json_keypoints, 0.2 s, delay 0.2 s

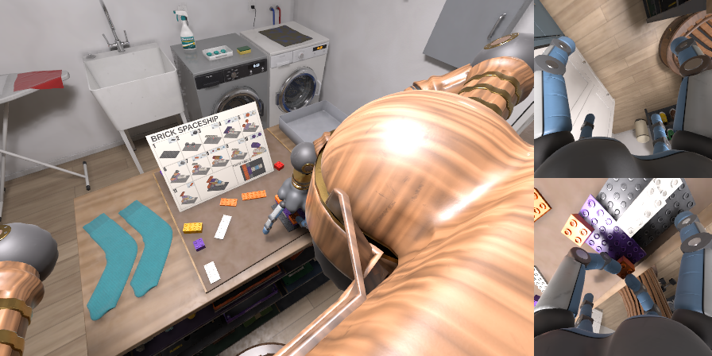R 316 -485 933, 2 0 -100, -94 35 -2, 18, tips 0 -18 163, 115 0 177, 0 19 163, -115 0 178. L 554 476 1067, 0 0 -100, 0 -100 0, 195, tips 0 110 179, 110 0 179, 0 -110 179, -110 0 179. Base. Head -50 48. Camera 86 -63 1665, 43 -50 -75, -76 -65 0
{"right": {"points": [313.9, -485.6, 1052.6, 333.5, -492.1, 932.9, 298.4, -478.9, 932.3], "thumb": [0.0, -18.2, 162.8], "index": [115.3, -0.2, 177.1], "middle": [0.0, 18.9, 163.2], "ring": [-114.7, -0.1, 177.7]}, "left": {"points": [554.5, 475.5, 1187.0, 554.2, 368.0, 1066.9, 554.3, 583.4, 1067.2], "thumb": [0.0, 109.7, 178.8], "index": [109.8, 0.0, 178.8], "middle": [0.0, -109.8, 178.8], "ring": [-109.8, 0.0, 178.8]}, "base": [0.0, 0.0, 0.000], "head": [-0.866, 0.844]}

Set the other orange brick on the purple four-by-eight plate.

{"right": {"points": [314.0, -485.8, 1052.5, 337.6, -493.7, 932.9, 294.6, -477.6, 932.1], "thumb": [0.0, -23.0, 162.7], "index": [121.4, -0.2, 174.7], "middle": [0.0, 23.6, 163.1], "ring": [-121.7, -0.1, 173.7]}, "left": {"points": [554.5, 475.6, 1186.9, 554.4, 368.0, 1066.9, 554.5, 583.4, 1067.0]}, "base": [0.1, -0.1, 0.000]}
